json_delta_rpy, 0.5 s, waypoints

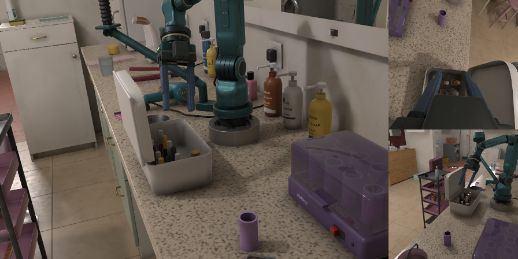R 287 -4 194, 48 22 -85, 70 -68 22, 45. Camera 1022 440 484, -81 -45 -38, -46 89 -9

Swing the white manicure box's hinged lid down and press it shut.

{"arm": {"position": {"x": 47.4, "y": -50.7, "z": 81.9}, "rotation": {"roll": -17.7, "pitch": -5.9, "yaw": -3.5}, "grip": 0.62}}
